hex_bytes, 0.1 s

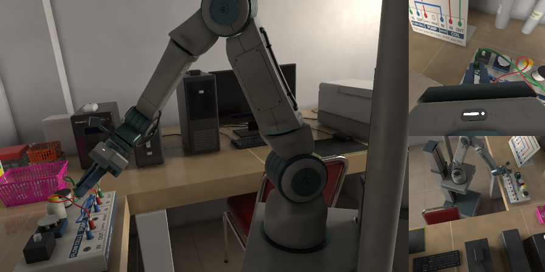R -323 294 610, -65 60 -47, -61 -4 79, 11. Base. Camera 486, -2 29 96, 100 8 0

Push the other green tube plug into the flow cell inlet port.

77278B8877FA84B81FFFF800800800
